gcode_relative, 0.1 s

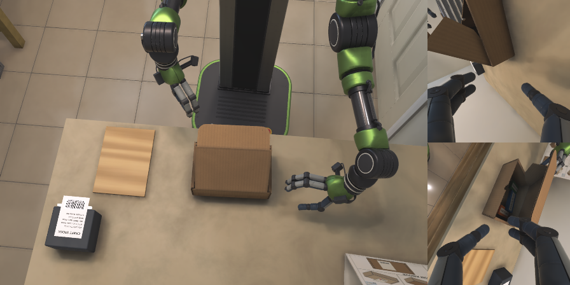R 446 -144 165, 53 45 -72, 53 49 69, 31, tips 0 -25 145, 12 24 147, -12 24 147. L 645 186 103, 15 -87 -48, 37 50 -79, 79, tips 0 48 145, 12 -47 147, -12 -48 147. Base. Camera 947 14 1193, -37 -7 -93, -13 99 -2

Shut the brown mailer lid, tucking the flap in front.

T1 G91 G1 X-2.7 Y22.9 Z3.5 A1.0 B-1.4 C-2.8 S31.4
T2 G91 G1 X0.8 Y-6.6 Z-0.1 A0.0 B0.0 C0.0 S79.2
